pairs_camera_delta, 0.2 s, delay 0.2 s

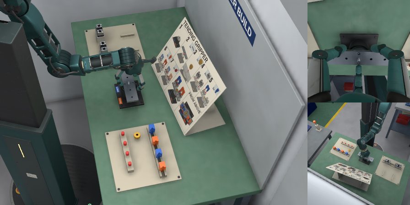R -95 -91 1903, -5 60 80, -28 76 -58, 72, tips 0 -44 153, 38 22 152, -39 22 152. Base. Camera 1548, 2 -60 -80

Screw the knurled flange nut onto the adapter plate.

position x=+1 y=-13 z=-17 rotation rx=+0.0 ry=+0.1 rz=-0.1 grip=-2 thumb thumb_x=+0 thumb_y=+1 thumb_z=+0 index index_x=+0 index_y=-1 index_z=+1 middle middle_x=+1 middle_y=-1 middle_z=+0 | base forward=+0 left=+0 turn_left=+0.0
